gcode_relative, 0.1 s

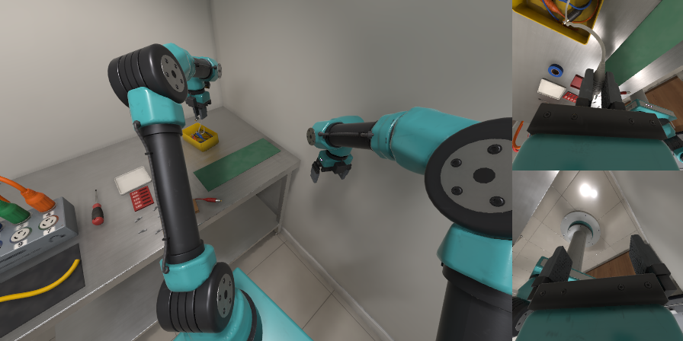R 551 158 150, 0 0 -100, 77 -64 0, 94. L 452 740 221, -2 1 -100, 27 -96 -1, 16. Camera 31 53 650, 53 46 -72, 65 -76 0

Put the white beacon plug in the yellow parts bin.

T2 G91 G1 X2.2 Y4.9 Z-15.7 A-0.6 B0.1 C-0.2 S0.5
